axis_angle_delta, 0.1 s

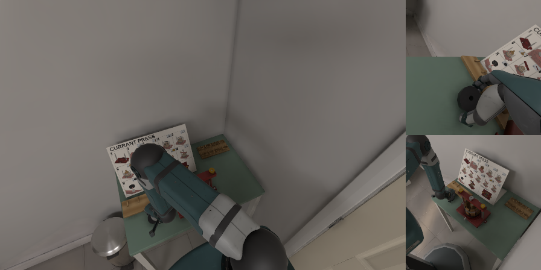R 457 223 15, 0 0 -100, 89 46 0, 54, tips 15 12 125, 24 82 126, 7 82 126. Base. Camera 14 143 1014, 64 -26 -72, -38 -93 0

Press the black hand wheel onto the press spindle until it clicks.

position: 0.3 0.3 0.0; rotation: -0.26 -0.89 -0.37 0.1; gripper: 6.0; thumb: 0.1 -0.3 0.0; index: 0.0 0.2 0.0; middle: 0.0 0.2 0.0
base: 0.0 0.0 0.0
